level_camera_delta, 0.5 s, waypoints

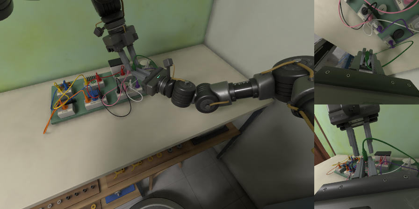R -83 359 467, -82 0 57, 57 0 82, 11. L -95 330 473, 28 94 -20, 58 0 82, 29. Base. Camera 534, 0 77 64, 100 0 0

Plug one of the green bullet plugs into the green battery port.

R499500500500500500489 L501501500500500500471 B500500500
